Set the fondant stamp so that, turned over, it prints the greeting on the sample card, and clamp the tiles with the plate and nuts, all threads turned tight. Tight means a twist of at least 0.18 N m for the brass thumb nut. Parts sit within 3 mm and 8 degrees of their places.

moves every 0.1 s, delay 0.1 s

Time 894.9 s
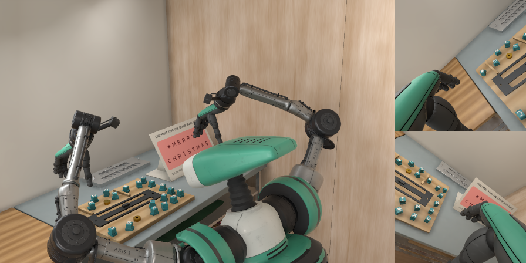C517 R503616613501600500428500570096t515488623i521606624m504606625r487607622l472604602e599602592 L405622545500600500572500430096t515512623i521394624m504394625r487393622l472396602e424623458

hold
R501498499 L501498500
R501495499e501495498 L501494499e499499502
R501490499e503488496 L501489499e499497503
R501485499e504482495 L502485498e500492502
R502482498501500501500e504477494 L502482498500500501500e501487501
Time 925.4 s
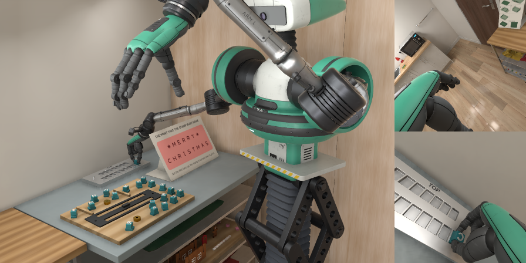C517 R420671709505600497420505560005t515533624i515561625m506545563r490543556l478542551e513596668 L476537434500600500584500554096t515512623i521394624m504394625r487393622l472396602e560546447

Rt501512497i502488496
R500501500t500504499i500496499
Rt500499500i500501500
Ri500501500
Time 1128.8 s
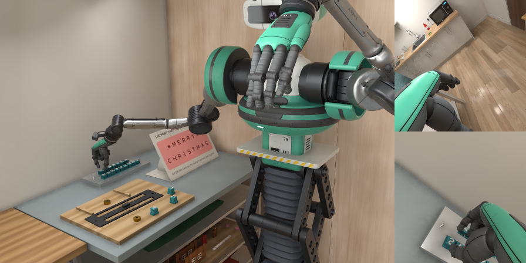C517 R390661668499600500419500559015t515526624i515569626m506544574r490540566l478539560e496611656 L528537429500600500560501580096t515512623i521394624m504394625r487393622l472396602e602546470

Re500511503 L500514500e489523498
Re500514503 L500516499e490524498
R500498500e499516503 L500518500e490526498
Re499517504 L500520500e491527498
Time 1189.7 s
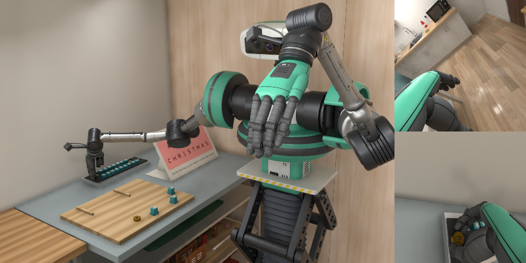C517 R380671666500600500459500591024t516527624i523567625m506566624r490543556l478542551e476623650 L528557429499600500560500580096t515512623i521394624m504394625r487393622l472396602e591575468

R500500500499451501500
R500500500500451501500t499502500
R500500500499450501500t498499500i501498500m500499501r500497510l501497509
R500500501499451501500t499498501i501498501m500497502
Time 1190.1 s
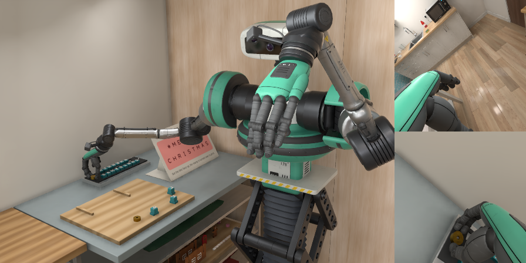C517 R380671666501600500411501545024t516527624i523566625m506566624r490543556l478542551e487623659 L528557429499600500560500580096t515512623i521394624m504394625r487393622l472396602e591575468

R500500501499457501500i501498501m500497501
R499500500499474501500t500499500i500496500m500495500
Ri500495500m500495500
Ri500497500m500495500
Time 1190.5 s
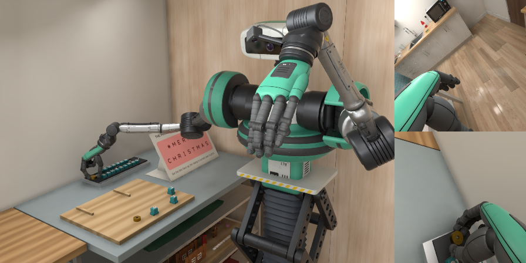C517 R380671666501600500400501491022t515525625i524563626m506563625r490540566l479539560e488619662 L528557429499600500560501580096t515512623i521394624m504394625r487393622l472396602e591575468

Rt500506499i500498499m500499499
R501500500500501500500t501513497i499496498m500497498r500501498l500501498
R501501500500507500500t501519495i499493497m500494496r500500497l501500497
R500501500500523500500m500493497r500500497l501500497
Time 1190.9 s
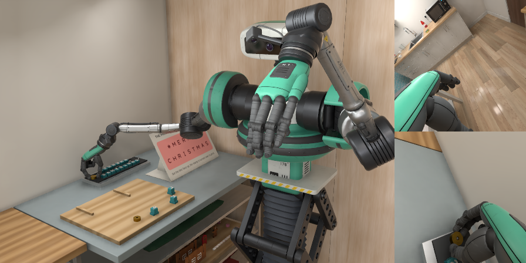C517 R380671666500600500401500490019t515527624i524561625m506561625r490540566l479539559e487619662 L528557429500600500560501580096t515512623i521394624m504394625r487393622l472396602e591575468

R500501500500539500500t502516496i499492498m499492497r500500497l501501497
R499501501501547500500r500500497l501500497
R499501501501549500500t504516496r500500497l500500498e489507488
R499501501501549499500t504516496r500500497l500500498
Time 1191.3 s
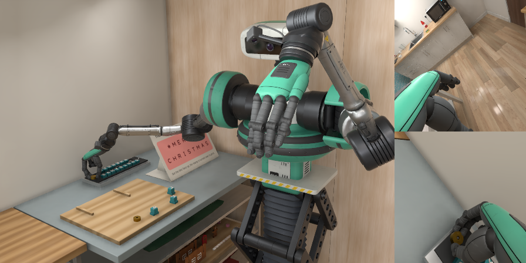C517 R380671666500600499406500533017t513528624i524560625m506561625r490540561l479540555e488622660 L528557429499600500560501580096t515512623i521394624m504394625r487393622l472396602e591575468

R499501501500550499500
R499501500500550499500r500501497l500501498
R500501500501549499500
R500502500501549499500
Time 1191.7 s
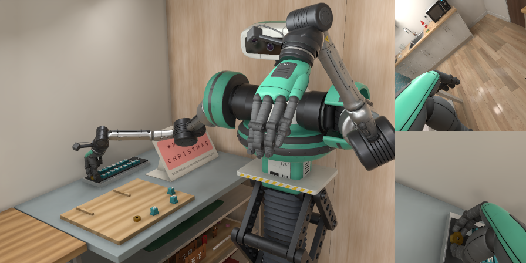C517 R380671666500600499448501585017t514528624i524560625m506560625r490540558l479540553e479623653 L528557429499600500560501580096t515512623i521394624m504394625r487393622l472396602e591575468

R500502500501548499500t505517495i498493497r500501499l500501499
R500502500500544499500
R499502499500540499500t505516496m500493497e461470465
R500501500500529499500t502508498i499496499m500497498
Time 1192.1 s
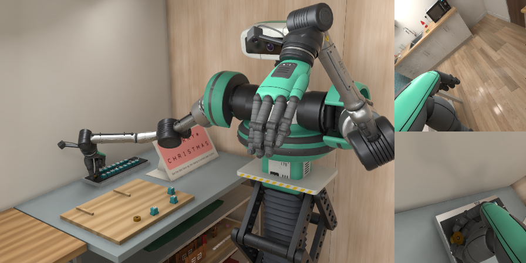C517 R380671667499600500509500600017t514528624i524560625m506560625r490542557l478541552e464619640 L528557429499600500560501580096t515512623i521394624m504394625r487393622l472396602e591575468

Rt500499500i500499500m500499500r500499500
R499501499500494500500t500498500i501500500m500501500
R499501499499477500500t500498500i500501500m500501500e523520523
R499501500499464500500t500498500i500502500m500502500
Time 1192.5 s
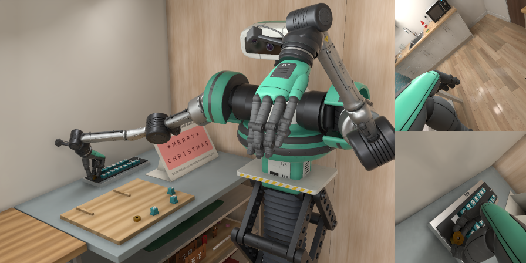C517 R380671667500600500531500595020t513527624i524561625m505562625r490541557l478541551e458613635 L528557429499600500560501580096t515512623i521394624m504394625r487393622l472396602e591575468

R499501501499457500500t500497500i500503500m500503500
R499501500499453500500t501497500i500507500m500507500r500500503l501498503
R500500500499451500500t501499500i500508500m501507500r500499504l501497503
R500500500499450500500t501501500i499508500m501507500r500500507l500499505
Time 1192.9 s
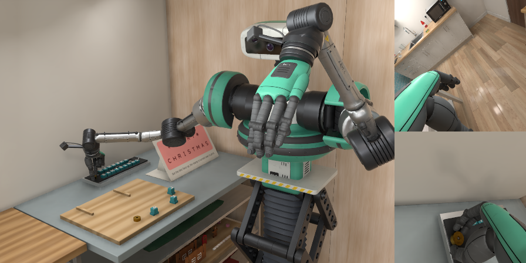C517 R380671666500600500476500597026t513524624i524564625m505566625r490541557l478541552e472621648 L528557429499600500560501580096t515512623i521394624m504394625r487393622l472396602e591575468

R500500500500450501500i499506501r500500505l500500503
R500500500499451501500t501501500l500500502e528496524
R500500500499451501500i500501501m500499500r500500502l500500502
R500500500499451501500t501503500i501499500m500498500r500500502l500500503
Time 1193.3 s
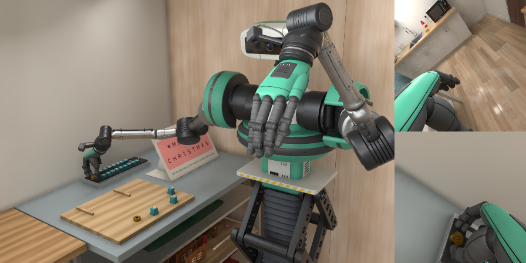C517 R380671666501600500421500561033t514525624i523573625m506572625r490540564l479539557e485622658 L528557429499600500560501580096t515512623i521394624m504394625r487393622l472396602e591575468

R500501500499450501500t500504500i501495500m500496500
R500500500499455501500i501495500m500496500
R499499500500472501500t500498501i500495500m500496501
R499500500500489501500i500494500m500496501
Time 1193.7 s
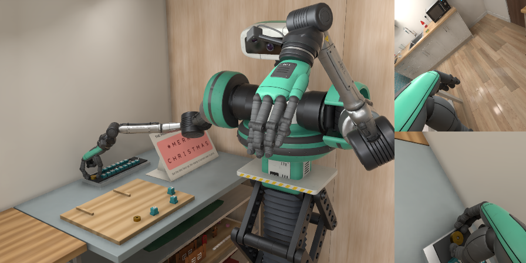C517 R380671666501600500400501499026t515527624i524569626m506568625r490540566l478539560e488618663 L528557429499600500560501580096t515512623i521394624m504394625r487393622l472396602e591575468

Rt499498500i500494500m500495500
Ri500494500m500494500
R500500501500501500500i500494500m500494500
R500500501500505500500i500494500m500497500
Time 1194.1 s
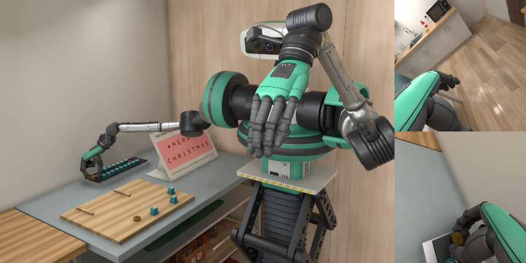C517 R380671665500600500401500490022t515525624i524562626m506562625r490540566l478539560e487617663 L528557429499600500560501580096t515512623i521394624m504394625r487393622l472396602e591575468

R500501501500521500500t500501500i500498500
R501502500500537499500t501508498i499497498m500496498r500500499l501500499
R501502501500547499500t501515497i498494497m500493497r500500497l501500497
R501502501500549500500t502518495i498491496m499491496
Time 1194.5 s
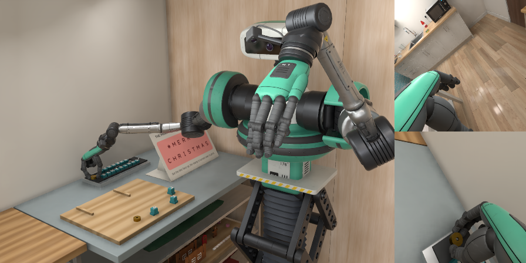C517 R380671666500600500401500515019t515525624i524559626m506561625r490540566l479539559e488618662 L528557429500600500560501580096t515512623i521394624m504394625r487393622l472396602e591575468

R500502501501550500500t502516496r500500497l501500497
R500501501501549499500i498492497r500500497l501500497
R500501501500549499500e469499477
R500501500500549499500r500500497l500500498
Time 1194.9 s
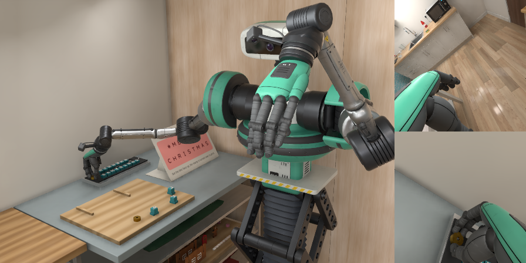C517 R380671666500600500433500574017t514527624i524558625m506560625r491540562l480539556e483622656 L528557429499600500560501580096t515512623i521394624m504394625r487393622l472396602e591575468

R501501500501549499500
R501501500501548499500r499500497l500501498
R501501499500543499500
R500502498500538499500e463475467
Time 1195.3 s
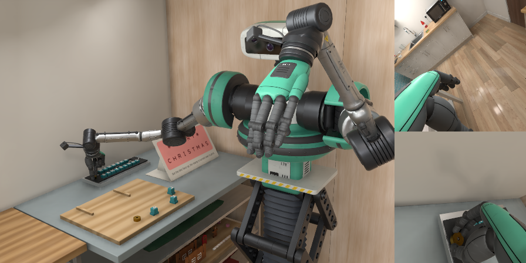C517 R380671667499600500493500600017t514527624i524558625m505560625r491540559l479539553e468620645 L528557429499600500560501580096t515512623i521394624m504394625r487393622l472396602e591575468

R500501499500531499500t502510498i499495499m500495498r500501500
R501501500500518500500t501501500i500499500m500498500r500500501
R501501499499506500500t501499500i500501500m500500499l500500501
R500501499t501498500i500501500m500501500
